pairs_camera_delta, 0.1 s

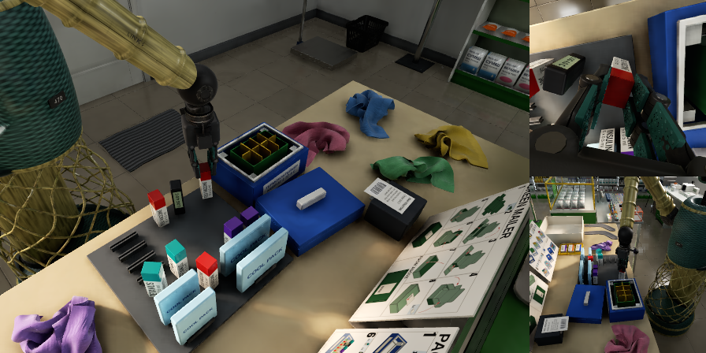R -156 -28 908, -6 72 69, 95 -18 27, 27. Base. Camera 756, 6 -72 -69

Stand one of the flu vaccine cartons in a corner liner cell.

position x=+7 y=-35 z=-31 grip=-6 | base forward=+0 left=+0 turn_left=+0.0
